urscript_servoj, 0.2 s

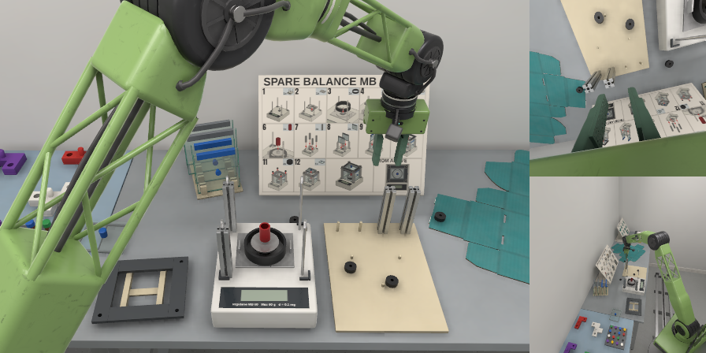R joints 15 38 82 0 59 -48, 914 -225 212, 0 1 -100, -54 84 1, 34. Torso joints 577. Base. Camera 141 -451 814, 64 44 -64, 56 -83 -1
servoj([0.2592, 0.6695, 1.4388, 0.0073, 1.0362, -0.8363])
rq_move(172)
set_torso([0.577])
set_base([0.000, 0.000, 0.0000])

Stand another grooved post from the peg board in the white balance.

servoj([0.2722, 0.7129, 1.4252, 0.0051, 1.0012, -0.8482])
